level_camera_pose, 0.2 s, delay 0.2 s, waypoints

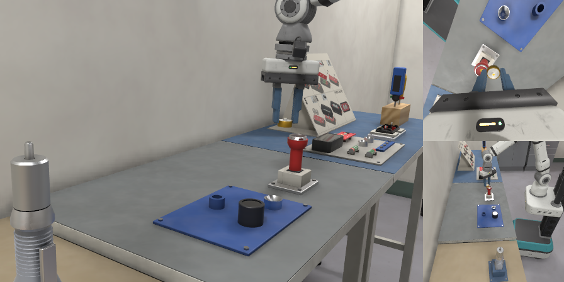R 164 165 942, -2 100 -1, -100 -2 -8, 30. Camera 1121, 1 23 97, 100 -4 0
R541541486498600499400498492030

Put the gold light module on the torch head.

R549541494499600500400499492026
